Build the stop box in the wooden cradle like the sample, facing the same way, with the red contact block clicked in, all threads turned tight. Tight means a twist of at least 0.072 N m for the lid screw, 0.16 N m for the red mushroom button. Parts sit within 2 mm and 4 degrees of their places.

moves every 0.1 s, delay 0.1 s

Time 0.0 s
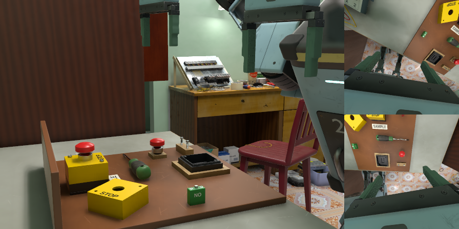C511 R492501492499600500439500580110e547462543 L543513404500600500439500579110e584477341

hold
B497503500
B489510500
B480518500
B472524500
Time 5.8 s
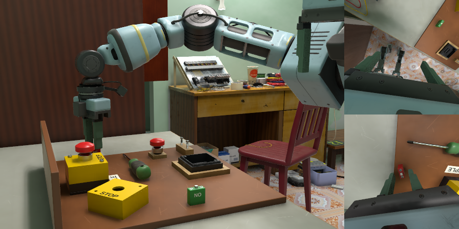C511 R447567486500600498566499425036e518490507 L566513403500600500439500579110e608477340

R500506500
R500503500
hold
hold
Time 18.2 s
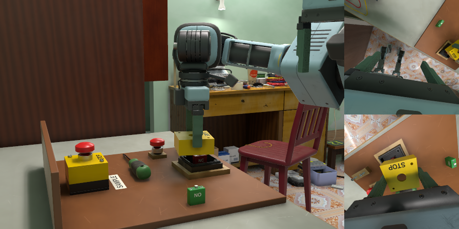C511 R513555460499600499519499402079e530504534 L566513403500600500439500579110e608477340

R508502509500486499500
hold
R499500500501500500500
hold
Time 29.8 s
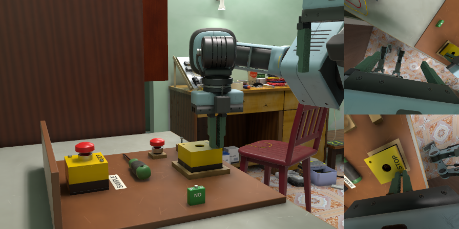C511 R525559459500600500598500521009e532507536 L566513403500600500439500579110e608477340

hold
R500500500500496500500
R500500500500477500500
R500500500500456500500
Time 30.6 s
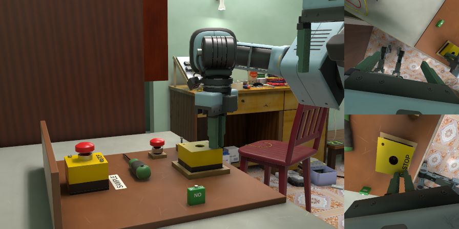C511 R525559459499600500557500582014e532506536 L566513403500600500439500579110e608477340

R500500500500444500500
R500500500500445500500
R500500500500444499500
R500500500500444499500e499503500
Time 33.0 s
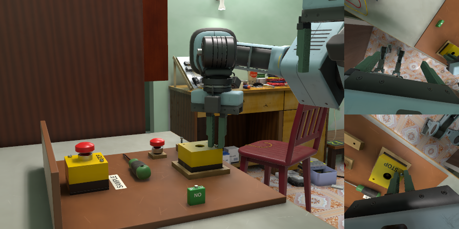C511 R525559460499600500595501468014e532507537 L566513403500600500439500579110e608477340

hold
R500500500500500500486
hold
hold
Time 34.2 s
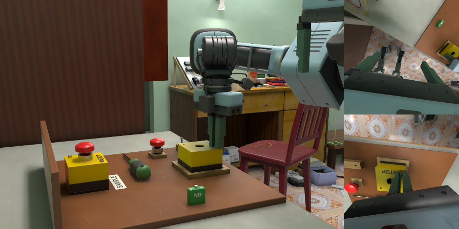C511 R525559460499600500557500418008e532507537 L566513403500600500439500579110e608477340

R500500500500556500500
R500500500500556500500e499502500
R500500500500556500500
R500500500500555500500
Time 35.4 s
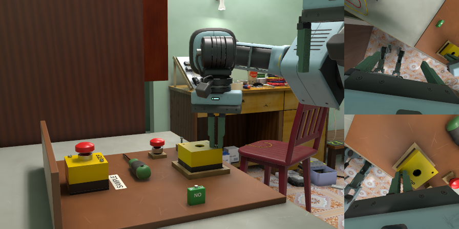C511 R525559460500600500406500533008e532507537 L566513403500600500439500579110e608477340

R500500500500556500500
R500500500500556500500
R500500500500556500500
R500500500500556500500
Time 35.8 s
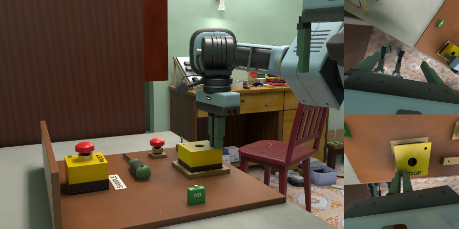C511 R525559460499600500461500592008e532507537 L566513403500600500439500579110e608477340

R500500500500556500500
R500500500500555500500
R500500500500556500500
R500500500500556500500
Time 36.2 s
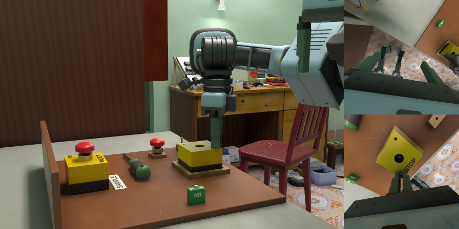C511 R525559460500600500542500591008e532507537 L566513403500600500439500579110e608477340

R500500500500555500500
R500500500500551500510e499503499
R500500500500533500506
hold
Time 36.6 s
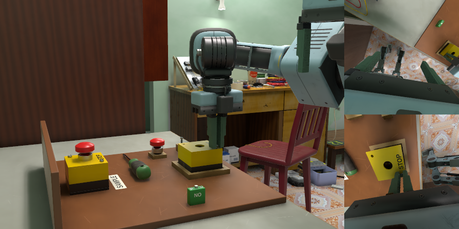C511 R525559460500600500595500532016e532507537 L566513403500600500439500579110e608477340

hold
hold
hold
hold
R500500500500477500500
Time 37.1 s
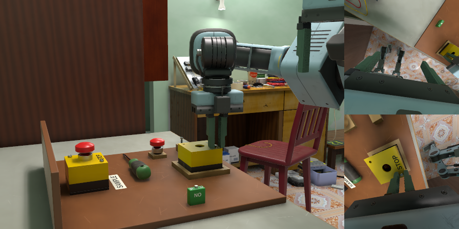C511 R525559460500600500598500522014e532507537 L566513403500600500439500579110e608477340

R500500500500454500500
R500500500500445500500
R500500500500445500500
R500500500500444500500
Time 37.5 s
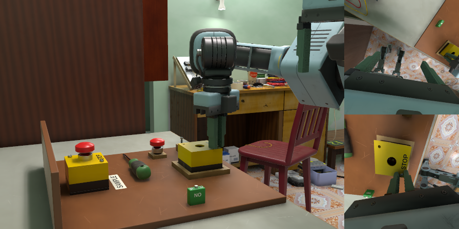C511 R525559460500600500564500577014e532507537 L566513403500600500439500579110e608477340

R500500500500445500500
R500500500500445500500
R500500500500444500500
R500500500500444500500
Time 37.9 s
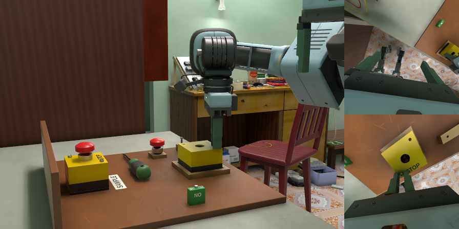C511 R525559460499600500487500599014e532507537 L566513403500600500439500579110e608477340

R500500500500445500500e499503500
R500500500500444500500
R500500500500444500500
R499500500500445500500
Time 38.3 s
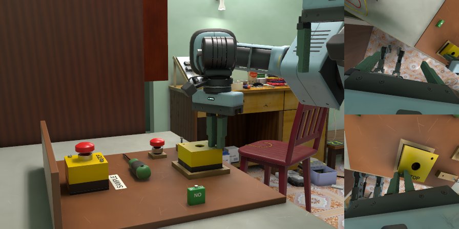C511 R525559460499600500418500557014e532507537 L566513403500600500439500579110e608477340

R500500500500445500500
R500500500500445500500
R500500500500444500500
R500500500500444500500
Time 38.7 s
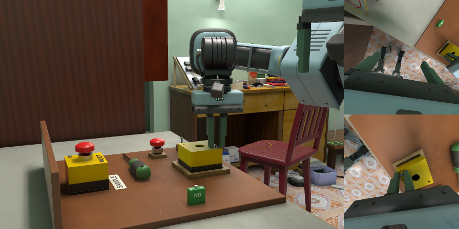C511 R525559460499600500403499478014e532507537 L566513403500600500439500579110e608477340

R500500500500444500500
R500500500500444500500
R500500500500445500500e499503501
R500500500500445500500
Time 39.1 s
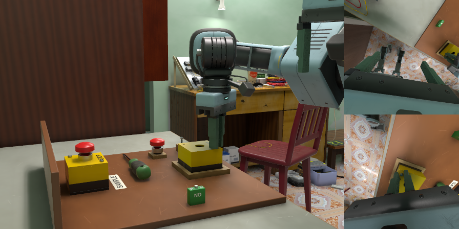C511 R525559460500600500452500412014e532507537 L566513403500600500439500579110e608477340

R500500500500445500500
R500500500500444501500
R500500500500444500500
R500500500500444500500
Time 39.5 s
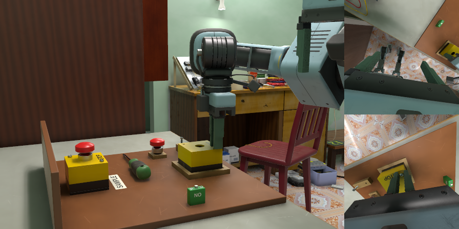C511 R525559460499600500532500405014e532507537 L566513403500600500439500579110e608477340

R500500500500444500500
R500500500500445500500
R500500500500449500500
R500500500500468500500
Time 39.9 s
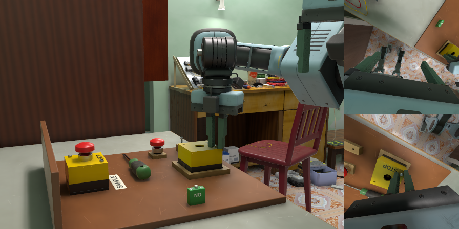C511 R525559460499600500591501459014e532507537 L566513403500600500439500579110e608477340

R500500500500488500500
hold
R500500500500500500486
hold
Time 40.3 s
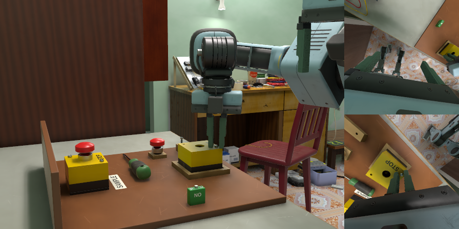C511 R525559460499600500598501478011e532507537 L566513403500600500439500579110e608477340

hold
hold
R500500500500504500500
R500500500500523500500e499503500
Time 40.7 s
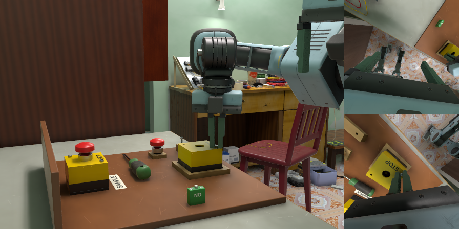C511 R525559460499600500597501477008e532507537 L566513403500600500439500579110e608477340

R500500500500544500500
R500500500500553500500
R500500500500555500500
R500500500500556500500
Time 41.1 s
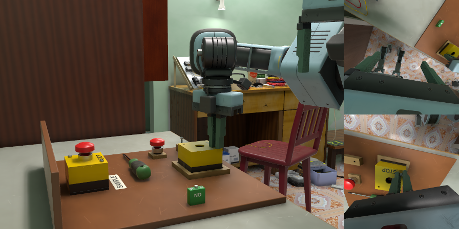C511 R525559460499600500564501423008e532507537 L566513403500600500439500579110e608477340

R500500500500556500500
R500500500500556500500
R500500500500556500500
R500500500500555500500
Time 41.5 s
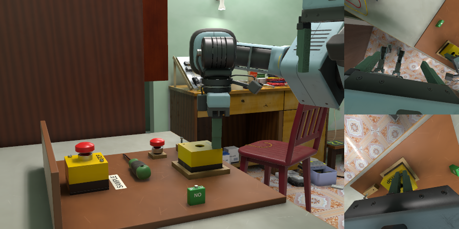C511 R525559460499600500486500401008e532507537 L566513403500600500439500579110e608477340

R500500500500556500500e499503500
R500500500500555501500
R500500500500555501500
R500500500500556500500
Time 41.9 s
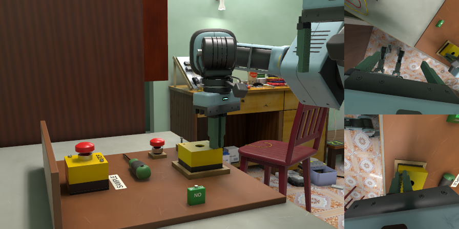C511 R525559460499600500417499444008e532507537 L566513403500600500439500579110e608477340

R500500500500556500500
R500500500500556500500
R499500500500556500500
R499500500500556500500
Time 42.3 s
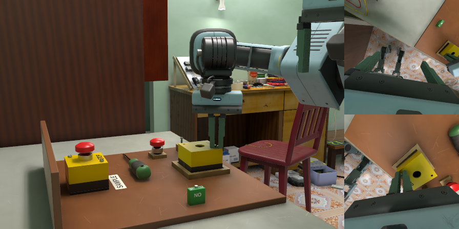C511 R525559460500600500403500524008e532507537 L566513403500600500439500579110e608477340

R499500500500555501500
R500500500500555501500e500502502
R500500500500556501500
R500500500500556500500
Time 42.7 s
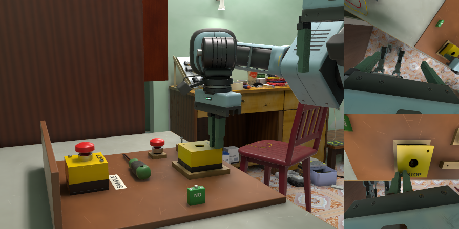C511 R525559460499600500452500588008e532507537 L566513403500600500439500579110e608477340

R499500500499556500500
R500500500500555500500
R500500500500555500500
R500500500500555500500e499503499
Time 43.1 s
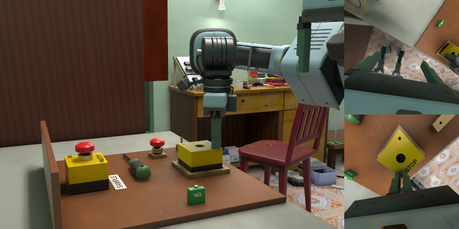C511 R525559460500600500533500594008e532507537 L566513403500600500439500579110e608477340

R500500500500556500500
R499500500500556500500
R499500500500552500510
R500500500500532501506
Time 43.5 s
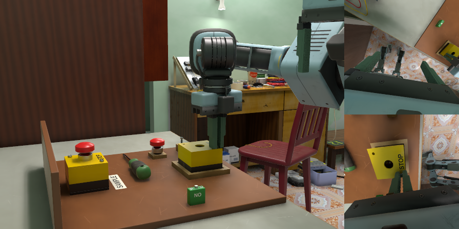C511 R525559460500600500592500539008e532507537 L566513403500600500439500579110e608477340

R500500500500512501500
hold
hold
hold
R500500500500476500500
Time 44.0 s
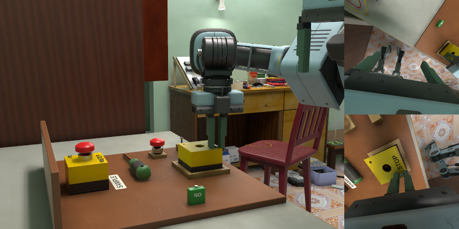C511 R525559460499600500598501521014e532507537 L566513403500600500439500579110e608477340

R500500500500453500500
R500500500500445500500
R500500500500445500500
R500500500500444500500
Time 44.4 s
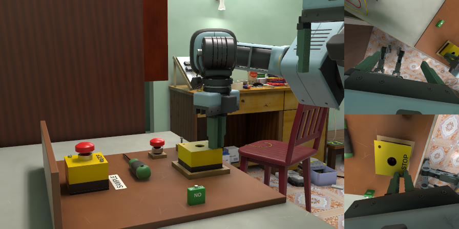C511 R525559460499600499565501576014e532507537 L566513403500600500439500579110e608477340

R500500500501444500500
R500500500501445500500
R500500500500445500500e499503499
R500500500500445499500
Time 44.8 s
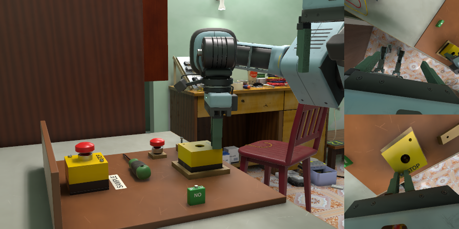C511 R525559460499600500488500599014e532506537 L566513403500600500439500579110e608477340

R500500501500444500500
R500500500500444500500
R500500500500444500500
R500500500500445500500
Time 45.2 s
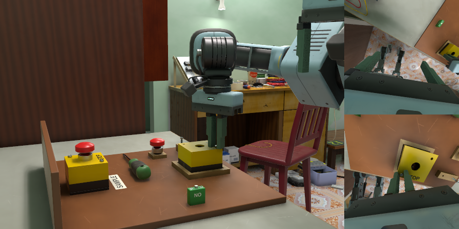C511 R525559460499600500418500557014e532507537 L566513403500600500439500579110e608477340

R500500500500444500500
R500500500500444500500
R500500500500444500500
R500500500500444500500e498504499
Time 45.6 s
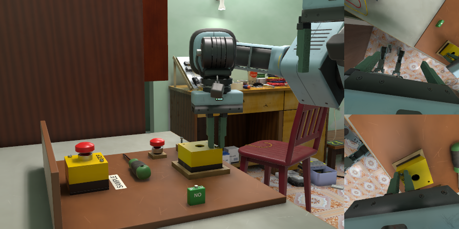C511 R525559460500600500403500477014e532507537 L566513403500600500439500579110e608477340

R500500500500445501500
R500500500500444500500
R500499500500444500500
R500500500500444500500
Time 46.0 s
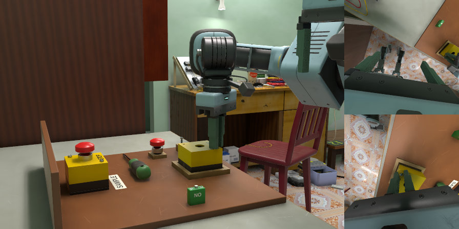C511 R525559460500600500451500413014e532508537 L566513403500600500439500579110e608477340

R500500500500445500500
R500500500500445500500
R500500500500444500500
R500500500500445500500
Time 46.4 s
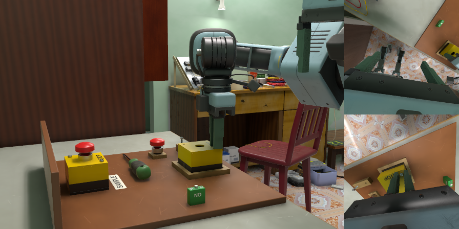C511 R525559460500600500532500405014e532507537 L566513403500600500439500579110e608477340

R500500500500444500500
R500500500500444500500
R500500500500448500500
R500500500500467500500
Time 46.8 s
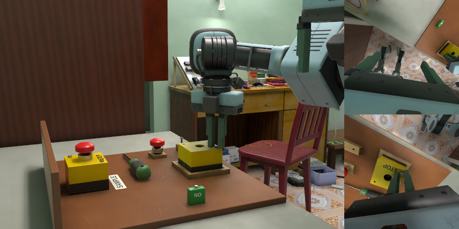C511 R525559460499600500592501460014e532507537 L566513403500600500439500579110e608477340

hold
R500500500500498500500
R500500500500500500486
hold
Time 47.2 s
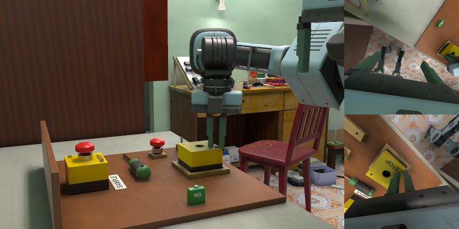C511 R525559460499600500598501478012e532507537 L566513403500600500439500579110e608477340

hold
hold
R500500500500504500500
R500500500500523500500
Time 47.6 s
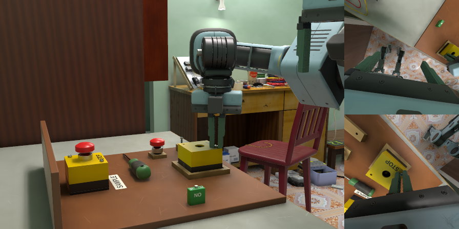C511 R525559460499600500597501477008e532507537 L566513403500600500439500579110e608477340

R500500500500544500500e499504502
R500500500500554500500
R500500500500555500500
R500500500500556500500
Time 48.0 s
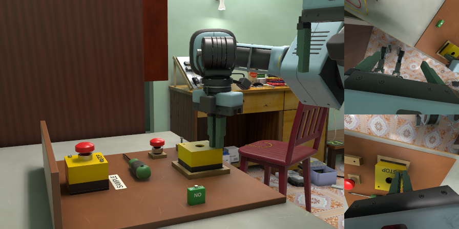C511 R525559460500600500564500423008e532508537 L566513403500600500439500579110e608477340

R500500500500555500500
R500500500500555501500
R500500500500555501500
R500500500500556500500
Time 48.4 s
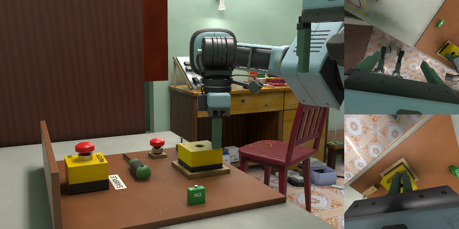C511 R525559460499600500487500401008e532507537 L566513403500600500439500579110e608477340

R500500500500556500500
R500500500500556500500
R500500500500556500500
R500500500500555500500e499503501
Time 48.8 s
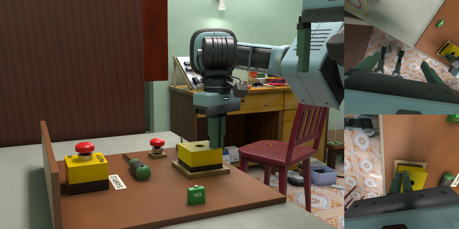C511 R525559460499600500417499444008e532507537 L566513403500600500439500579110e608477340

R500500500500555500500
R499500500500556500500
R499500500500556500500
R499500500500556500500
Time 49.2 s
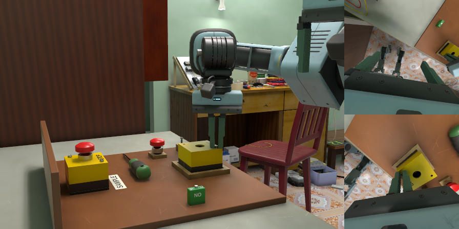C511 R525559460500600500403500523008e532507537 L566513403500600500439500579110e608477340

R500500500500556501500
R500500500500556501500
R500500500500555500500
R499500500500556500500
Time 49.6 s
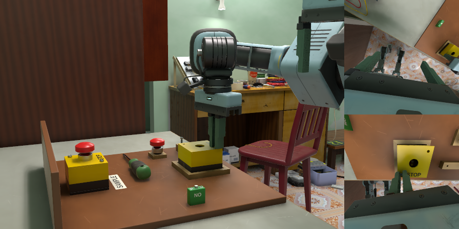C511 R525559460499600500452500588008e532507537 L566513403500600500439500579110e608477340

R499500500500555500500
R500500500500555501500e499504501
R500500500500555501500
R500501500500556500500
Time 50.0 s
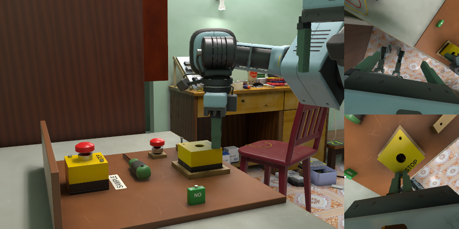C511 R525559460499600500532500595008e532507537 L566513403500600500439500579110e608477340

R499500500499555500500
R499500500500556500500
R500500500500552500510
R500500500500532501506
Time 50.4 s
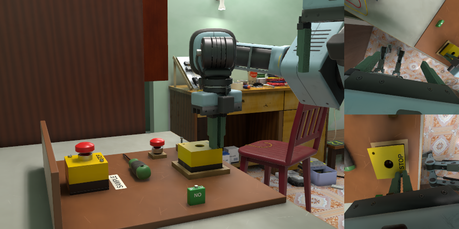C511 R525559460500600500592500540009e532507537 L566513403500600500439500579110e608477340

R500500500500511501500
R500500500500502500500
hold
hold
hold
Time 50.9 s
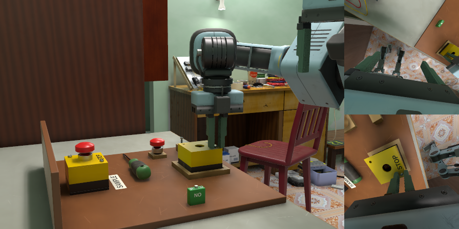C511 R525559460499600500598501522014e532507537 L566513403500600500439500579110e608477340

hold
R500500500500477500500
R500500500500454500500
R500500500500445500500
R500500500500444500500
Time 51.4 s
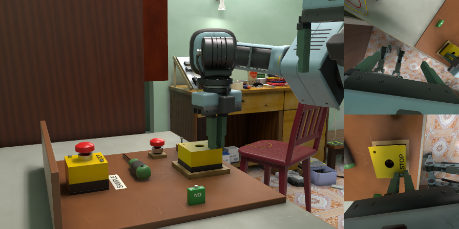C511 R525559460499600500579501561014e532507537 L566513403500600500439500579110e608477340

R500500500500444500500
R500500500500444500500
R500500500500445500500e499503500
R500500500500445500500
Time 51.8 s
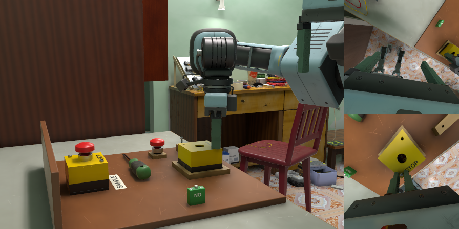C511 R525559460499600500507500600014e532507537 L566513403500600500439500579110e608477340

R500500500500445500500
R500500500500444500500
R500500500500444500500
R500500500500444500500
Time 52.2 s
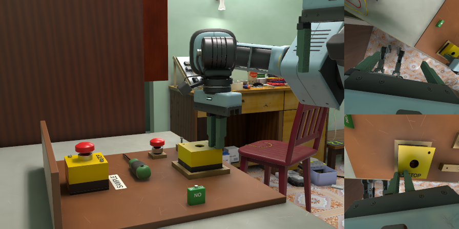C511 R525559460499600500431500573014e532507537 L566513403500600500439500579110e608477340

R500500500500444500500
R500500500500445500500
R500500500500445500500
R500500500500444501500e499502499
